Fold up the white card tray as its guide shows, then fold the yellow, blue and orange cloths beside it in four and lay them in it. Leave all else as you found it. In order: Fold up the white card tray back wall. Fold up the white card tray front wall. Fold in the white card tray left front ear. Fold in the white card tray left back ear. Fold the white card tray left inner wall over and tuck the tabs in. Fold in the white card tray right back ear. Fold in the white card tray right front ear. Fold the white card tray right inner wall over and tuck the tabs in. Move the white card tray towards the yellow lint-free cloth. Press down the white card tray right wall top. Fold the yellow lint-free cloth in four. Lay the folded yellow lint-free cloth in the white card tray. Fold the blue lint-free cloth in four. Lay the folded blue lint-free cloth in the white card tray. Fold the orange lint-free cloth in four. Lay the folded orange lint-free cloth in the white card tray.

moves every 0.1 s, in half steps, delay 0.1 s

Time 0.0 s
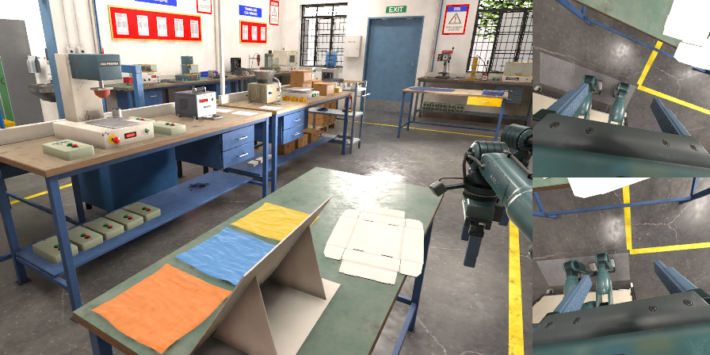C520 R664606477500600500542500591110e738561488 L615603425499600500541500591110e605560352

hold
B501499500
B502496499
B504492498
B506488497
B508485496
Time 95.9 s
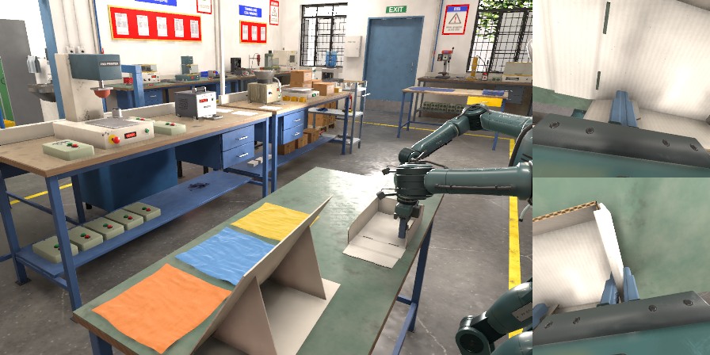C520 R636648573500600500554500584009e700557591 L619650525500600500555500584000e595574458

L450500494
L447500495
L446500501
L444502507
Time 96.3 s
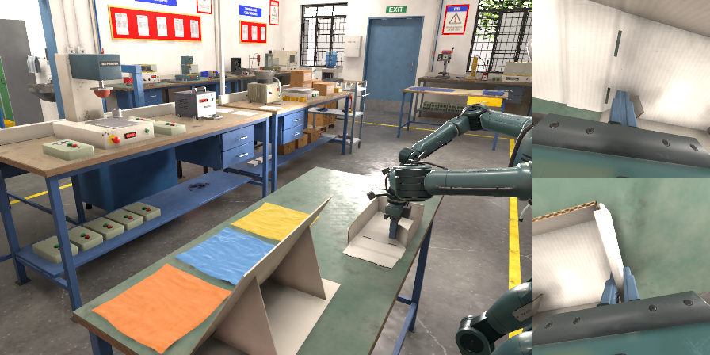C520 R636648573500600500554500584009e700557591 L610649525500600500555500584000e593574455

L443502511
L444500507e501496504
L443500488e492492485
L441500467e483494466
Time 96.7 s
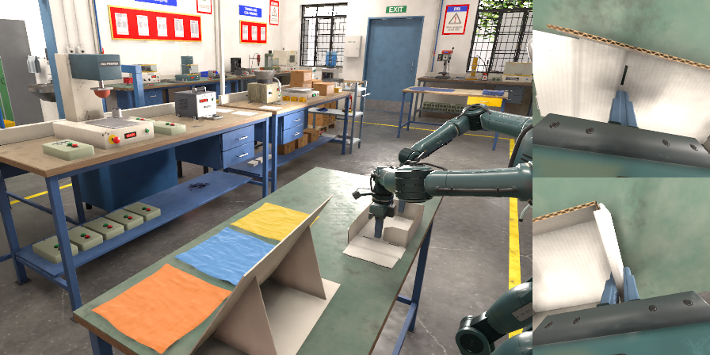C520 R636648573500600500554500584009e700557591 L598650526500600500555500584000e593574455

L438500455e480496455
L438500455e482498460
L437500465e488496470
L434500475
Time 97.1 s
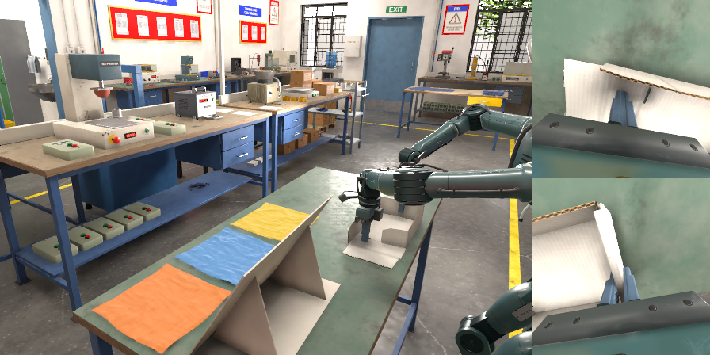C520 R636648573500600500554500584009e700557591 L585650518500600500555500584000e589573447

L433500481
L434500485
L440502512501500498500
L456502544
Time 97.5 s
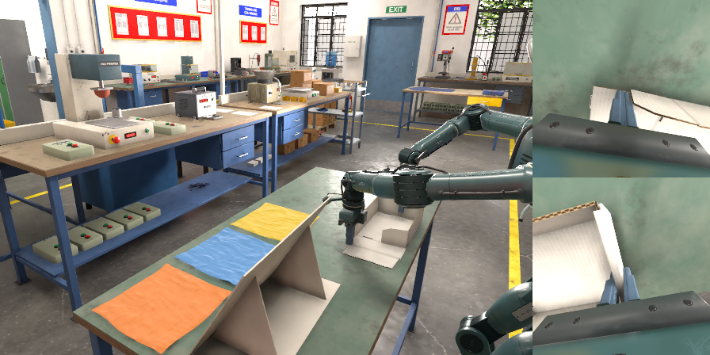C520 R636648573500600500554500584009e700557591 L571650514500600500555500584000e588573444

L497502562
L529500560
L529500537
L513500514
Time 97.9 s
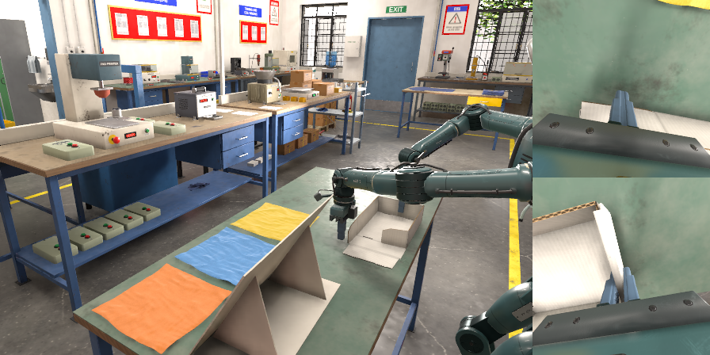C520 R636648573500600500554500584009e700557591 L568650524501600500555500584000e595575457

hold
hold
L519500505
L535500508
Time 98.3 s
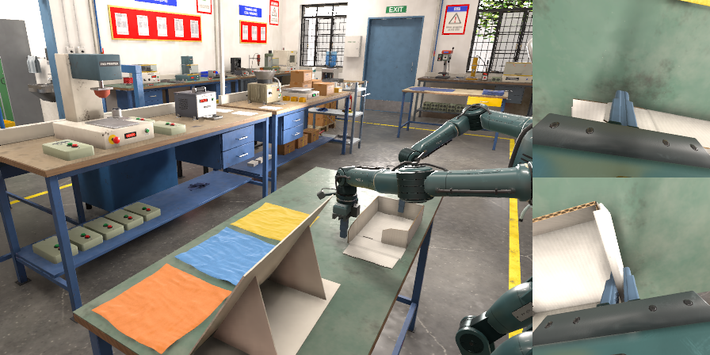C520 R636648573500600500554500584009e700557591 L570650526500600500555500584000e595575458

L535500500e491488489
L527498487e485488479
L526498480
L530500482500500500500
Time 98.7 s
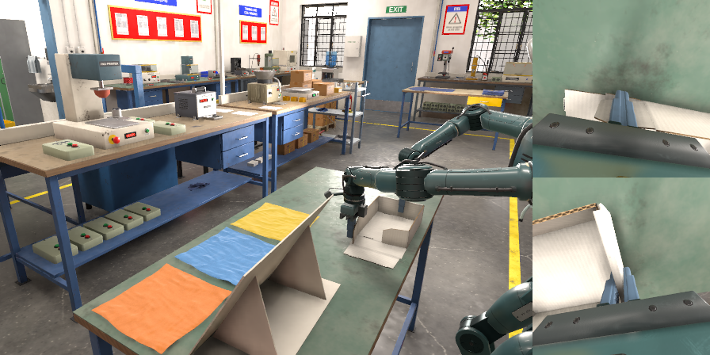C520 R636648573500600500554500584009e700557591 L576650525500600500555500584000e594574456

L533502487
L536500491
L540500499
L542500506
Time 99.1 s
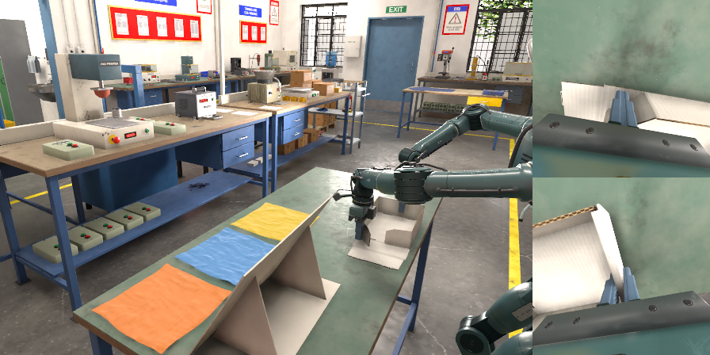C520 R636648573500600500553500585009e700557591 L583650522500600500554500584000e591573451

L541500516
L538500521
L533500524
L524500524e511496526
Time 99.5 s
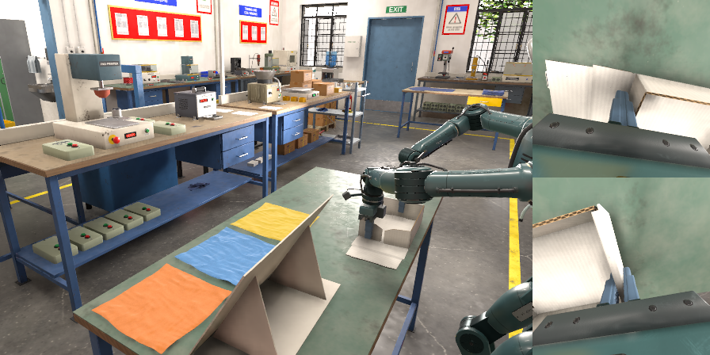C520 R636648573500600500554500584009e700557591 L592650525500600500555500584000e592574453

L520500526
L515500529
L512500530
L510500532
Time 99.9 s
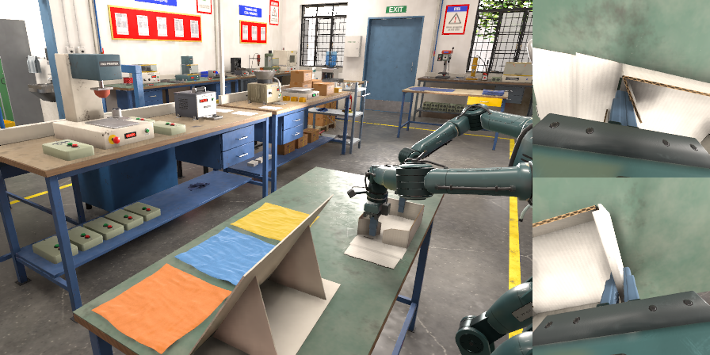C520 R636648573500600500555500584009e700557591 L596650530500600500554500584000e595574458

L503500532
L499500531
L497500526
L494500521
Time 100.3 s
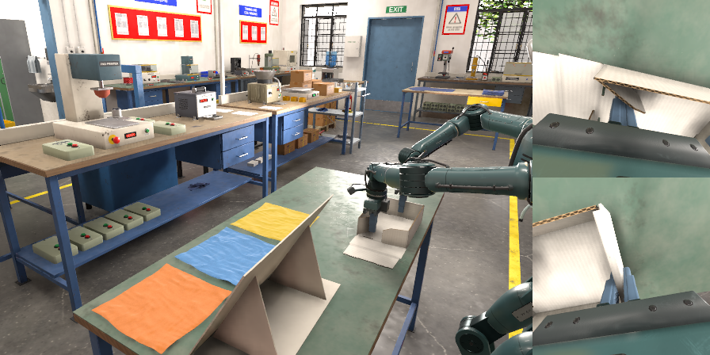C520 R636648573500600500555500584009e700557591 L597650537500600500555500584000e600575465

L494500515
L495500509
hold
L499498498
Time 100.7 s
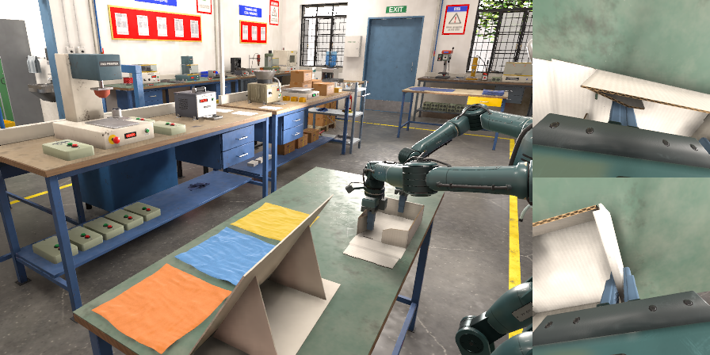C520 R636648573500600500555500584009e700557591 L596650540500600500555500584000e602575468

L503482474
L504462449
L494444440e450458436
L485438444
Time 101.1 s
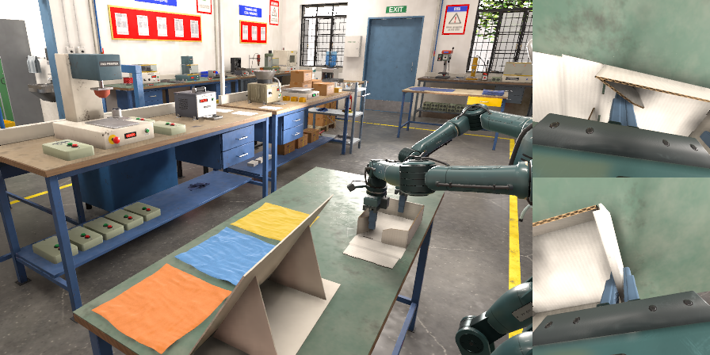C520 R636648573500600500555500584009e700557591 L597646535500600500555500584000e597573462

L485458465
L496486486498500499500
hold
L502500501
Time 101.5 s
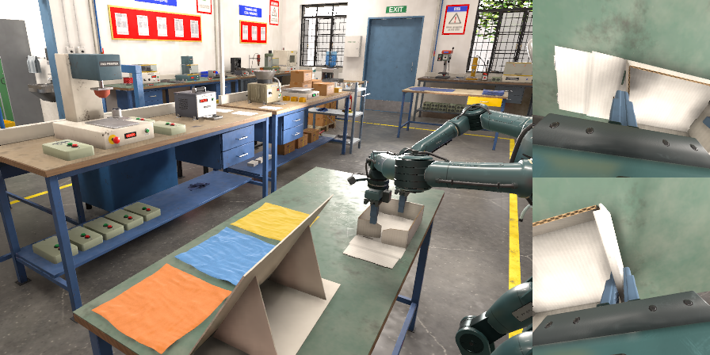C520 R636648573500600500555500584009e700557591 L594637527500600500554500584000e592567454

hold
L497496495502500499500
L490480470508500494500
L480462440515500490500
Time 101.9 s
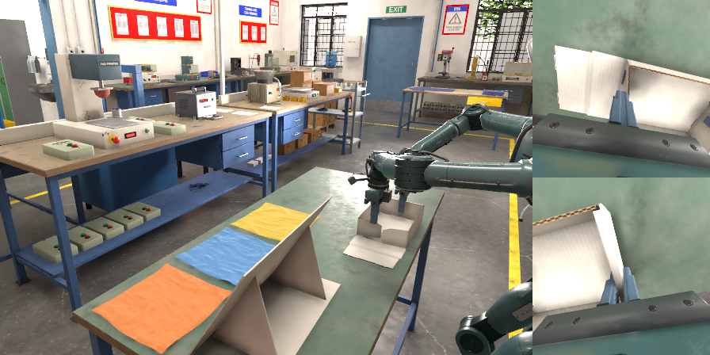C520 R636648573500600500554500584009e700557591 L595637527500600501555499584000e591567454

L473466426520500487500
L473480426520500487500e473496382
L473496426520500487500
L471504427520500487500
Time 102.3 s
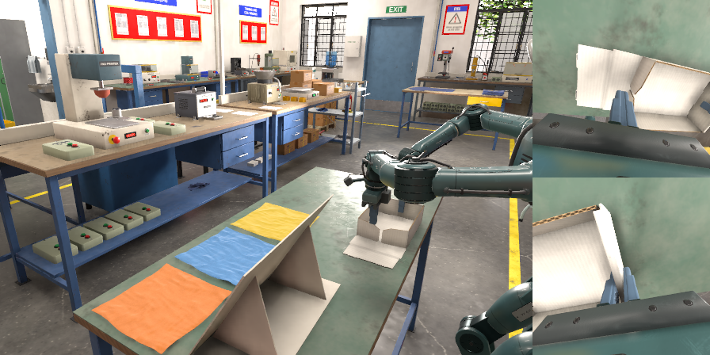C520 R636648573500600500554500584009e700557591 L590631513509599514554484583000e584565432

R502500501497500503500 L474512432521500485500
R501500502493500504500 L476516439518500487500
R501500502492500506500 L481526449518500488500
R499500502492500506500 L484534460515500490500
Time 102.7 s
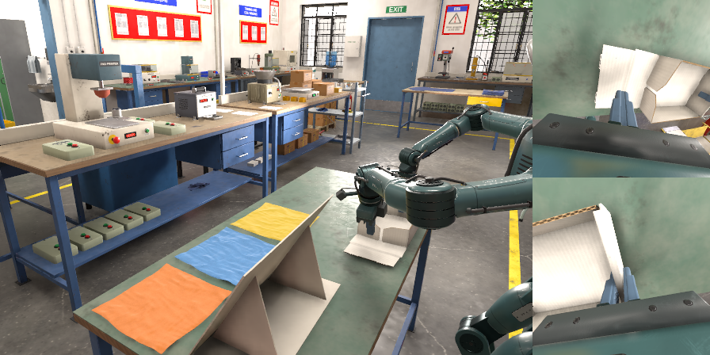C520 R637648574499600498554502584009e702558591 L584632498518594528552466579000e584569410

R500500500493500504500 L488542470515500490500
R499500502493500504500 L488546476515500490500
R501500502495500505500 L490548476515500490500e514524473
R499500502495500503500 L491544479513500491500e512520479
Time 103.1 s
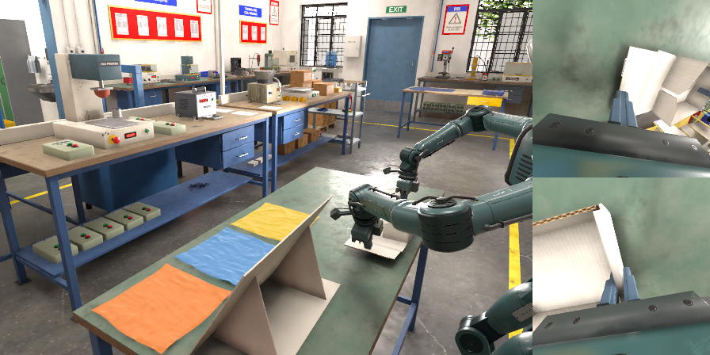C520 R637648574495600493554509584009e705559592 L581641491525588539549453574000e587575400

R500500500 L494528486507498496500e508514486
L497512495e501504498
L500500500500500500500e500500500
Le499500502
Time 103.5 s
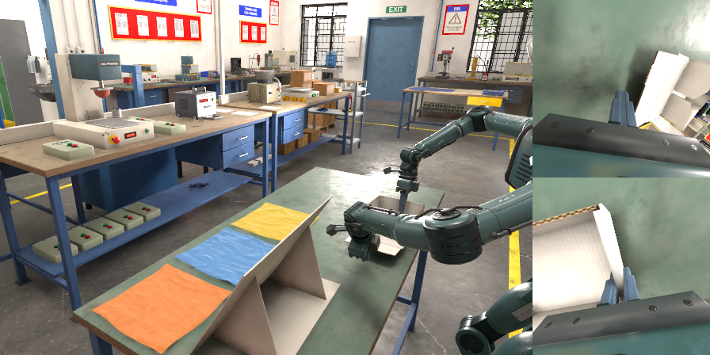C520 R637648574494599491554511583009e706559592 L580647488528585545546447571000e589578397

hold
L501502504
L510510517
L519516528
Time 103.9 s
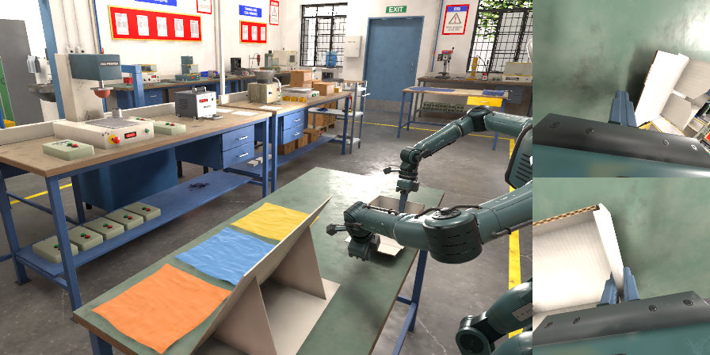C520 R637648574494599491554511583009e706559592 L580647489529585545546447571000e589578397

L518508526
L510496515
L506484510
R501500498502500499500 L506476508
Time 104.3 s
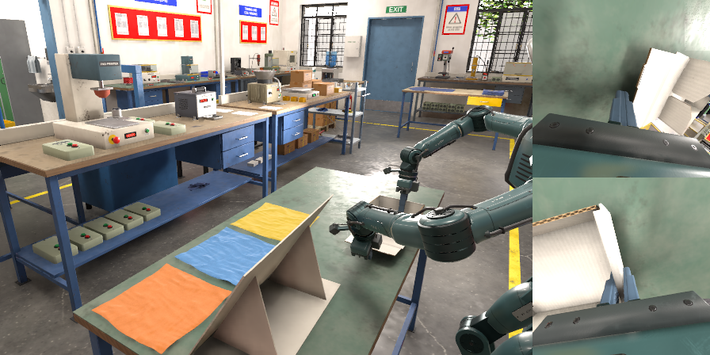C520 R637648574494599491554511583009e706559592 L583648493529585544546447571000e588579401

R499500498505500497500 L506468510498500501500
R499500498507500496500 L509464513
R499500498507500496500 L513460520498500501500
R499502498507500496500 L517458528495500503500
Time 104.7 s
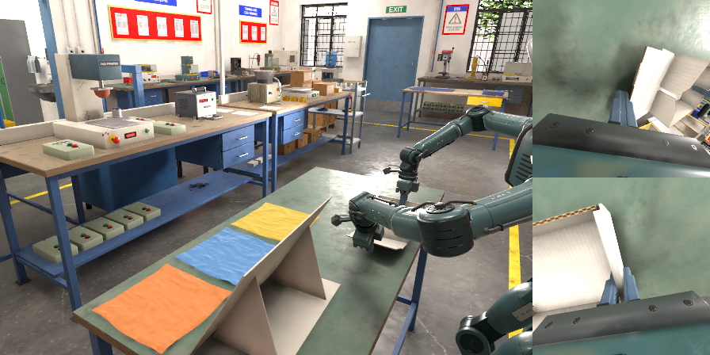C520 R637648574496600494554507584009e704558592 L584642495528586543547448572000e587577401

R497502497507500496500 L523458536
R499502498505500495500 L526460541497500503500e489476532
L528466541495500503500
R499504498 L527470543495500503514
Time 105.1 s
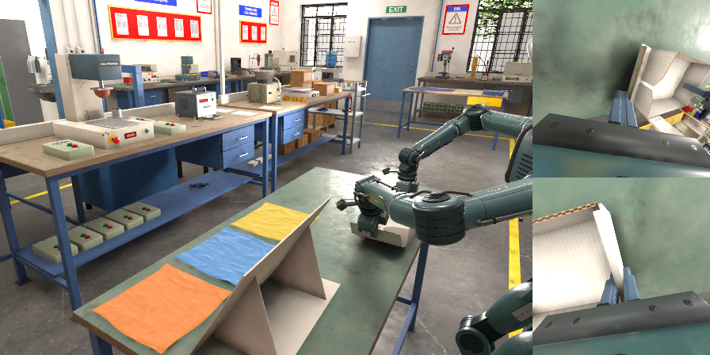C520 R636648574500600500554500584009e701557591 L589634502526587541548451573000e585573406

R498504499500500500500 L526476539
L523480536498500501526
R500504500 L521486535495500503500
L521490535495500503521
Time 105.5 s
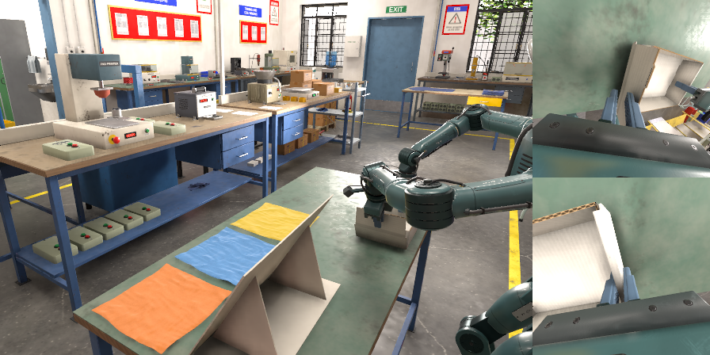C520 R636648573500600500554500584009e701557591 L594628510525589539548454575019e584570415

L522496533
L518502530498500501517
L518508530
L518510530498500501516
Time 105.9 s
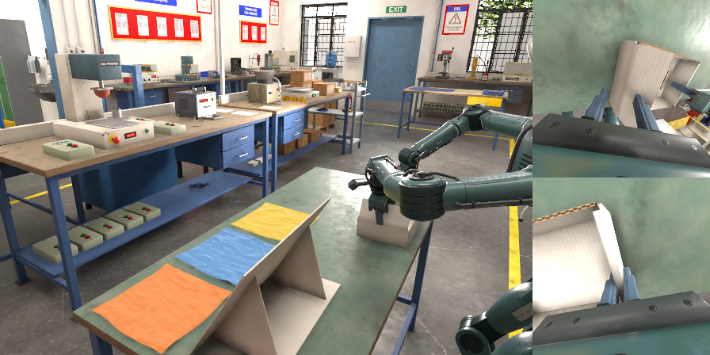C520 R636648574500600500554500584009e701557591 L599627517523590536549457576049e584569423

L517516528
L517518528502502501513e503502526
L515522521
L510524515501500498505
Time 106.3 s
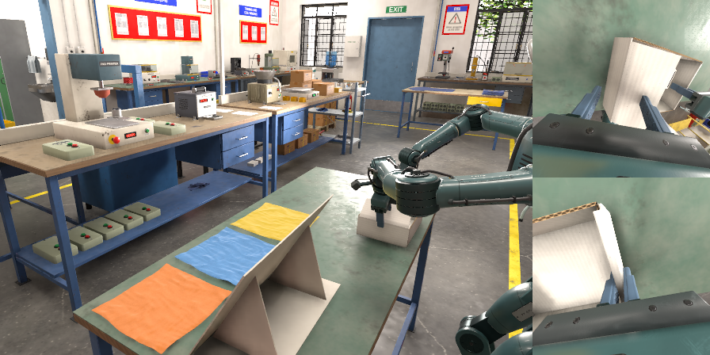C520 R636648574500600499554501584009e701557591 L602630522522591535549458576073e584570429

L511526513
L512522518500500500494
L510522515
L507524510500500500493
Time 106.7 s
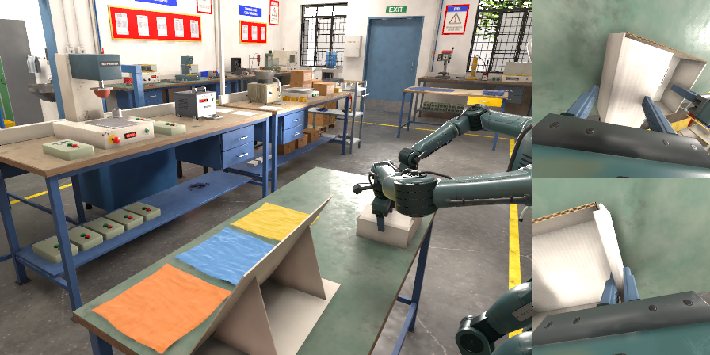C520 R636648574500600500555500584009e701557591 L604634526523591536549458576074e585572433

L506524508498500501500
L503524505495500503495
L501522504493500504500
L499522502490500507495
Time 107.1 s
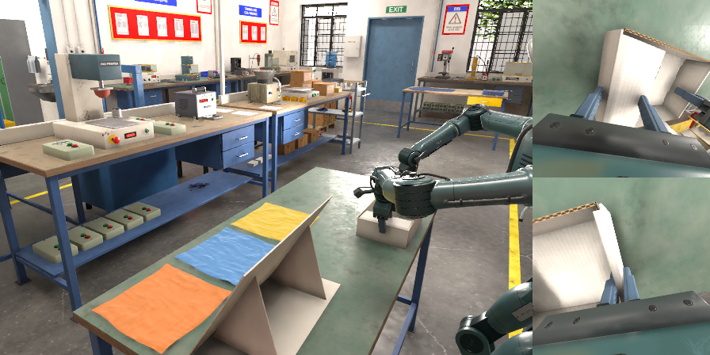C520 R636648574500600500555500584009e701557591 L606639528522591534550459577062e586574436

L500522500485500510500
L500520500482500512493
L501518498480500513500
L500514500478500512490
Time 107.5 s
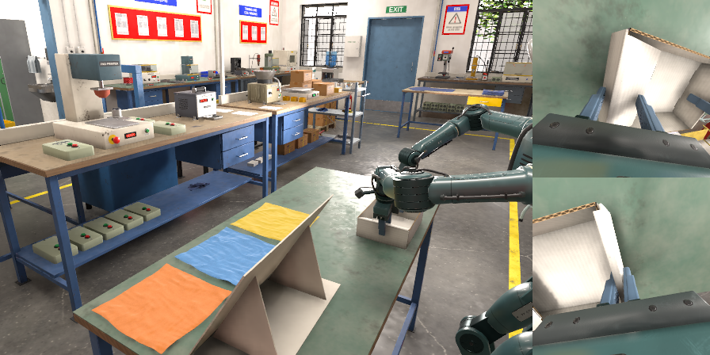C520 R636648574500600500555500584009e701557591 L605642527515596524552471581052e588573442

L501514498477500514494
R499504498 L502512501480500513500
L502510501485500508500
L500506500495500503500
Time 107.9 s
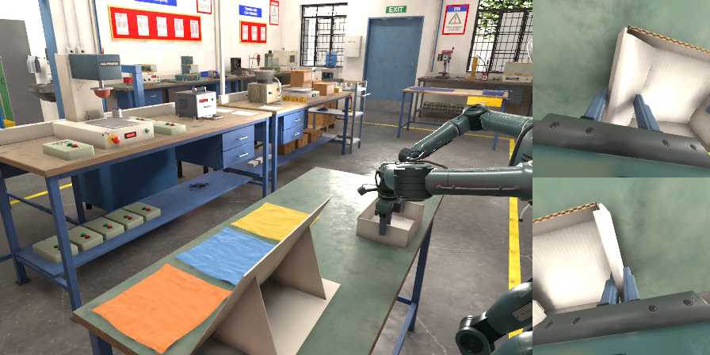C520 R637648574500600500555500584009e701557591 L605644527505600508554490584045e591571451

hold
hold
hold
hold
L497506495491500504493
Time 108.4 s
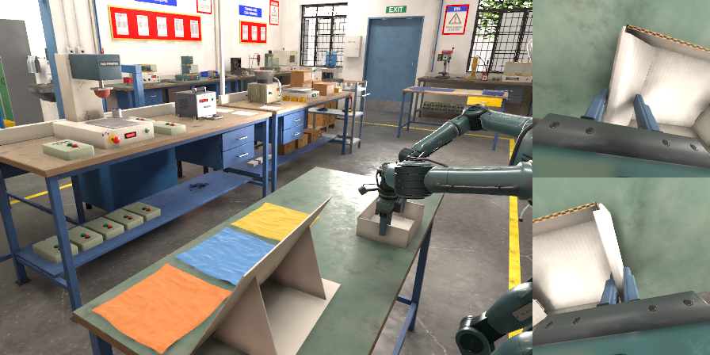C520 R637648574500600500555500584009e701557591 L605645527503600506554493584045e591571452

L496508493483500510500e513486529
L496508493482500512500
L497506495485500510493
L496506493485500508500
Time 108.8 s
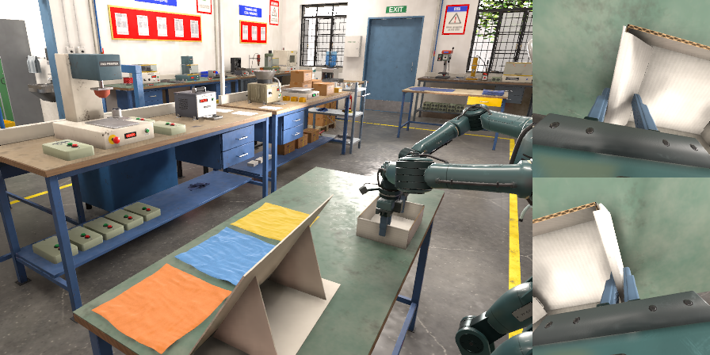C520 R636648573500600500555500584009e701557591 L604646526498600497554503584039e593569457

L499504498490500506493
L499504498
L500504500502500499493
L499502498505500495500
